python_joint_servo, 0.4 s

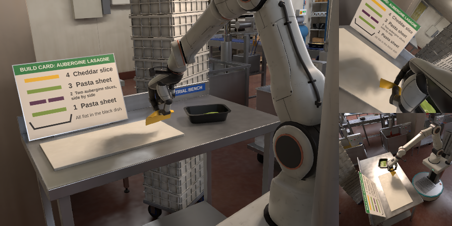R joints 13 19 102 1 22 -15, 721 -122 989, 5 -1 -100, 99 -16 5, 0, tips 24 54 154, 26 77 156, 9 64 89, -15 61 79, -31 59 72. Torso joints 511. Camera -247 625 1387, 74 -60 -31, -64 -76 -5
arm.servo_j([0.228, 0.339, 1.774, 0.021, 0.391, -0.260])
arm.gripper.move(0.000)
arm.move_thumb(0.024, 0.054, 0.154)
arm.move_index(0.026, 0.077, 0.156)
arm.move_middle(0.009, 0.064, 0.089)
arm.move_ring(-0.015, 0.061, 0.079)
arm.move_little(-0.031, 0.059, 0.072)
torso.move(0.511)

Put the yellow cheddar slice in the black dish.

arm.servo_j([0.319, 0.360, 1.649, -0.080, 0.493, -0.201])
arm.move_thumb(0.025, 0.058, 0.152)
arm.move_index(0.027, 0.074, 0.154)
arm.move_ring(-0.015, 0.061, 0.080)
arm.move_little(-0.030, 0.059, 0.073)
